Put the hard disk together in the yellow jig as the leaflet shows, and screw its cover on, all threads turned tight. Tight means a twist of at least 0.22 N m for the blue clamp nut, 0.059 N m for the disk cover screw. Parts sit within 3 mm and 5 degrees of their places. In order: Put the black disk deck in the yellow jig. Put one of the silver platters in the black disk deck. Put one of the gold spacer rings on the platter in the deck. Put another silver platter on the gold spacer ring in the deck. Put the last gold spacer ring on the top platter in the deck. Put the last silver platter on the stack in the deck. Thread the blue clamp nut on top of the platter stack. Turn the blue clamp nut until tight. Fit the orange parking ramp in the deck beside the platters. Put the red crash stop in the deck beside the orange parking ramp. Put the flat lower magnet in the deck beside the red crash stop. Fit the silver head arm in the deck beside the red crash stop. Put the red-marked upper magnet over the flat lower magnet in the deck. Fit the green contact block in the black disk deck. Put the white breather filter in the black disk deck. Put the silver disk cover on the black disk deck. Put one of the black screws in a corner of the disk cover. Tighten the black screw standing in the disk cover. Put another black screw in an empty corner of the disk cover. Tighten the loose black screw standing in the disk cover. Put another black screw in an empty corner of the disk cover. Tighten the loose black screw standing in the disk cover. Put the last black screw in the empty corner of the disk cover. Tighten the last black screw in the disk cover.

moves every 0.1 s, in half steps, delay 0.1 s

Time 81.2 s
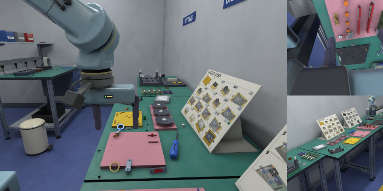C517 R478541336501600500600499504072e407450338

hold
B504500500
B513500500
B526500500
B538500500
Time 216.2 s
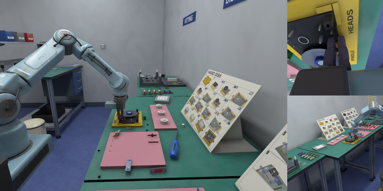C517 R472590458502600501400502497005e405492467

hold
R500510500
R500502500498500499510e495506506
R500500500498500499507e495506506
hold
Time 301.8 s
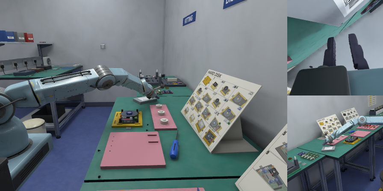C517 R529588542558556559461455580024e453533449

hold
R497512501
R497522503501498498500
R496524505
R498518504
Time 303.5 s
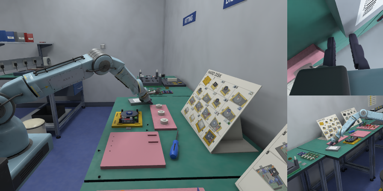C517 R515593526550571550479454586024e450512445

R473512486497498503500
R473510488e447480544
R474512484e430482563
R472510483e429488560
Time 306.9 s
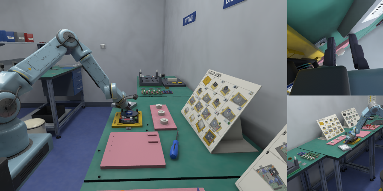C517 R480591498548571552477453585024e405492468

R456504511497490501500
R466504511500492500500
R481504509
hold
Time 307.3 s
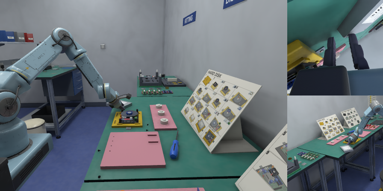C517 R471592500545571554472453584024e399490469

hold
hold
R498484505
R495464506498496499538
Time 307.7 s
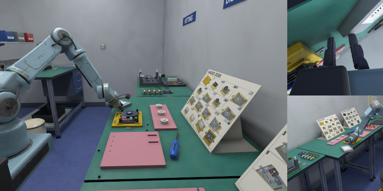C517 R470591500544571555472453584024e398490469

R488450517504492495500
R479450528509486491500
R472458533501470483500
R471466531490454474500
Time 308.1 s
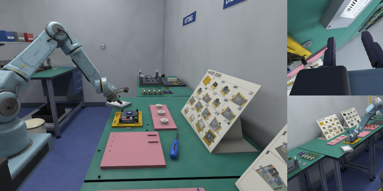C517 R467581504543567560462453580052e395484465

R478480525480442467500
R483492519473436462500
R485498513472432459500
R484498511472432459500
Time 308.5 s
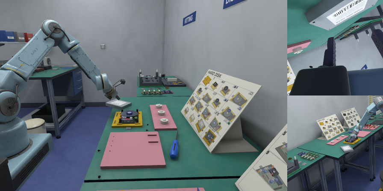C517 R462577509532568566422480559062e391482465

R486496511475432458500
R486498511477430459500
R486498511479430460500
R489496510479430458500
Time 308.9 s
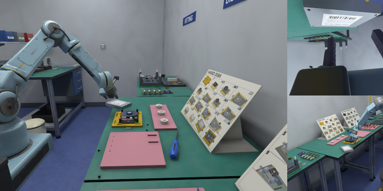C517 R458577511520573566402516512062e391483465

R486496511482428457500
R486498511483428460500
R486496511483426460500
R486496511485426460500
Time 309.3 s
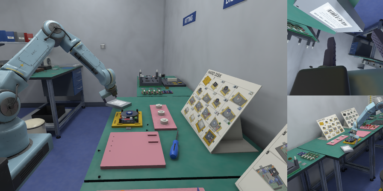C517 R456576514508578563421543457062e392483465

R487498510487426461500
R487500510487424461500
R487502510487424461500
R486502511489422462500e504504502
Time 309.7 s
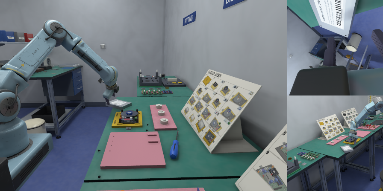C517 R453576516499583556472553420062e394482464

R486504511490420463500e504506502
R487504510490420465500e505506502
R488504508489420466500
R488506508491418467500
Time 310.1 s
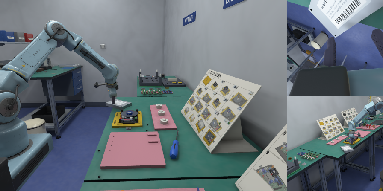C517 R450577518492589545537544419062e395483464

R490508509490418469500
R489506510490418469500
R487506510491416472500
R488504508490416474500e499510508
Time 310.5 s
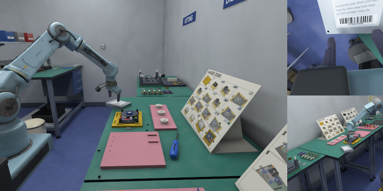C517 R447578520490594531587524456062e397484465

R490504509489416475500
R489506510489414475500
R492506507488412477500
R490506509486412478500
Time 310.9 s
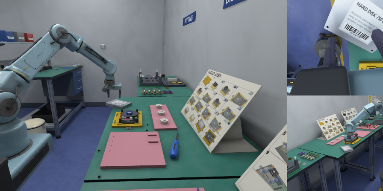C517 R445579522492598516598505517062e397486466

R486506511487414481500
R485508513487420485500e489516515
R483514519490434489500
R478524525493454492500
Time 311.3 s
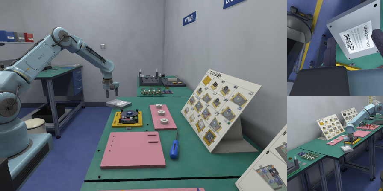C517 R442581524500600503570498572062e397489468

R479528521495476498500
R481528518498490499500
R489518510
R497506503
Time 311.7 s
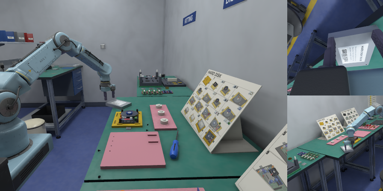C517 R438587529502600500556499583062e395494472

hold
hold
R501512503
R500524504
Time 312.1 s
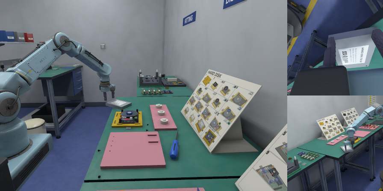C517 R438587529502600500556499583062e395494472

R501530503
R502524501500502500500
R512514499500508500500
R523504502500516500500
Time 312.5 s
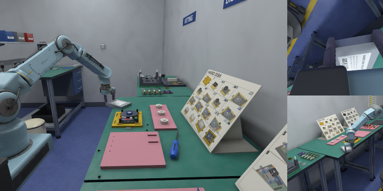C517 R438593529502600500557499582062e396498474

R539500500500524500500
R546500501500532500500
R542502499500530500500
R531500499500522500500
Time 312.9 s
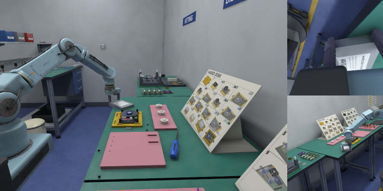C517 R446593530502600500572499569062e399501475

R518500499500512500500
hold
hold
hold
R497480503
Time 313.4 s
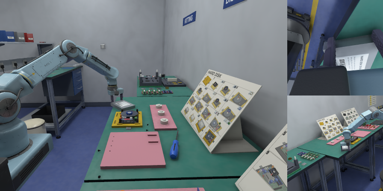C517 R449593530502600500577499564062e401503475

R496462505500502500500
R504454500500510500500
R515462491499522502500
R524468485499544502500e497492497
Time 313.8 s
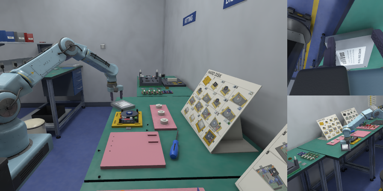C517 R449586530502600500579499561062e401500474

R531474481500566500500e495498502
R533482480500580500500e497504503
R537488477500590500500
R535490476500592500500
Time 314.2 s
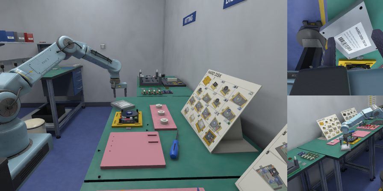C517 R456580526501600500598499520062e400499474

R535490476500592500500
R537490477500594500500
R537492477500594500500e503522512
R537496477499592502500
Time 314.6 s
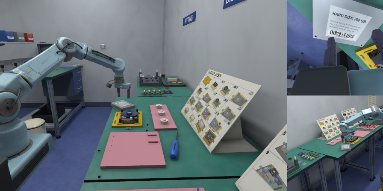C517 R463578521501600500588499452062e400501474

R534502478499592502500
R537506477500592500500
R535510476498592499500
R537512477499592502500
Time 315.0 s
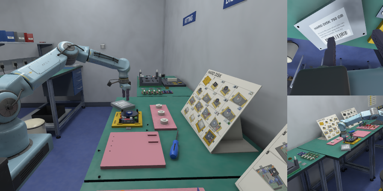C517 R470578517501600500544500410062e402507477

R537512477500594500500e512540512
R535512476500592500500
R534514478500590500500
R537518477500582500500
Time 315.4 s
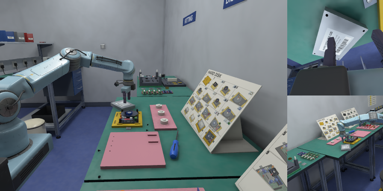C517 R478580511501600500467501406062e405514479

R531522479500570500500
R525528483500546500500
R521528487500524500500
R512518492
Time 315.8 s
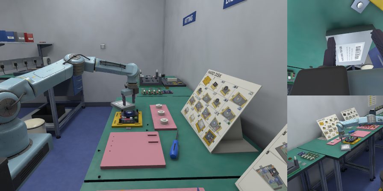C517 R485585507501600500425501434062e409521479

hold
hold
hold
R497510501
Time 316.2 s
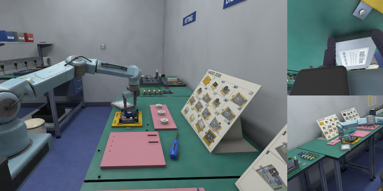C517 R487587506501600500423501437062e410523479

R496520500e495518506
R497524501
R495520502
R488514503500506500500
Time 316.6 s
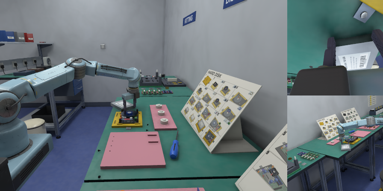C517 R486591506502600500423501436062e410526480

R480506506500514500500
R467500509500524500500
R457500514500530500500
R448500518500538500500
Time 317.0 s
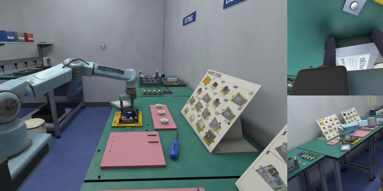C517 R481592508502600500415501447062e405527482

R447500520500542500500
R450500524500540500500
R457502522500536500500
R468502518499530502500
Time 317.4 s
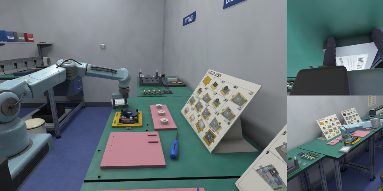C517 R470592512502600500404502474062e394528485

R476502515500522500500e479516508
R487500510
R497500503500504500500
hold
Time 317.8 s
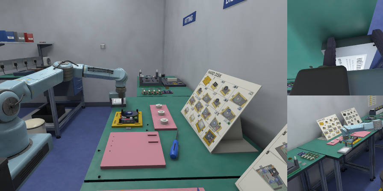C517 R465592515502600500401502487062e389530487

hold
R500480496
R499462493500498500472
R495456498500492496500
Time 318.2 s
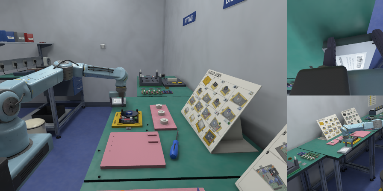C517 R465590514502600500401502487062e389529486

R488462503500480491500
R484466506500460480500
R484472506498442471500e433482503
R484480506492430464500e420494503
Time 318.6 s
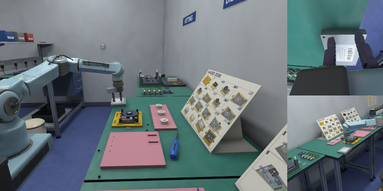C517 R463581515512599502407512466034e383523486

R486484507486424459500e420498502
R489486506480422456500e418502498
R486486507474424455500e421504495
R486486507467426457500e424512494
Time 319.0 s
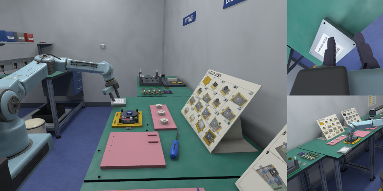C517 R460578516537593505440527425034e366522486

R486484507463428455500e424518493
R486484507459434455500
R484486506453438453500
R484490506447440452500
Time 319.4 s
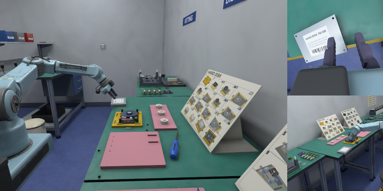C517 R457574518565575508502509400034e350524484

R484492506442444452500
R484494506440452453500
R483496508436456452500
R484496506432462450500
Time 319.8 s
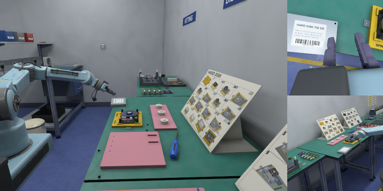C517 R453572519585552510535460415034e337532481

R484496506431466449500e453612483
R482496505428472450500
R482496505427480452500
R482500505431486454500
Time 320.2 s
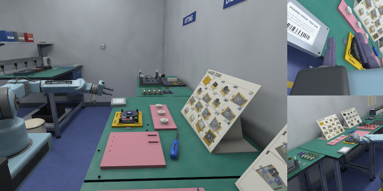C517 R449571521597522512525413459034e328553478

R482506507439492460500
R477522507455496469500
R475538506473500481500
R477552507489500491500
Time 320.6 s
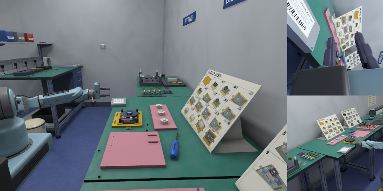C517 R443574522599501513501400498034e325577471

R480558506497500497500e495538482
R487564505e498522490
R496562505e504516495
R506556501e511518496
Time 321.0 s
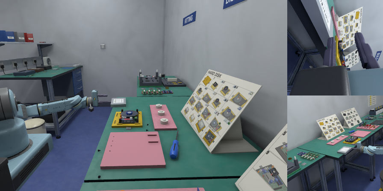C517 R440587524599498513498400501034e325587467

R507544499e510514498
R504524500
hold
hold
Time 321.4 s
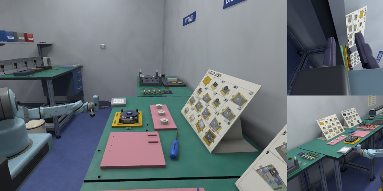C517 R441595524599498513498400501034e327590466

R499500502
R501500503500500500497
R506500505500500500497
R512500508502498501496
R518500508e511486514
